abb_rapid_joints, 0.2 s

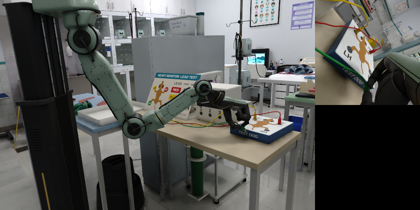R joints -10 18 104 -7 -70 -26, 722 80 71, 33 -32 -89, 87 46 16, 0, tips 22 42 128, 24 69 131, 8 54 76, -14 52 67. Torso joints 634. Base. Camera 447 -919 436, -10 97 -24, 99 9 -6
MoveAbsJ [-9.7,18.1,103.9,-6.7,-70.0,-25.7], vmax, fine, tool0;
g_MoveTo 0.5;
Set_thumb [22.2,41.5,128.1];
Set_index [24.3,68.6,130.6];
Set_middle [8.1,53.6,75.9];
Set_ring [-13.5,51.8,66.9];
Set_torso [634.4];
Set_base [0.0,0.0,0.0];

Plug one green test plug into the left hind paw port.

MoveAbsJ [-7.6,21.3,102.9,0.2,-75.8,-22.0], vmax, fine, tool0;
g_MoveTo 0.0;
Set_thumb [24.2,52.5,123.1];
Set_index [26.3,57.5,124.6];
Set_middle [8.1,54.6,74.9];
Set_ring [-13.5,51.8,66.8];
Set_base [-0.1,0.0,0.0];
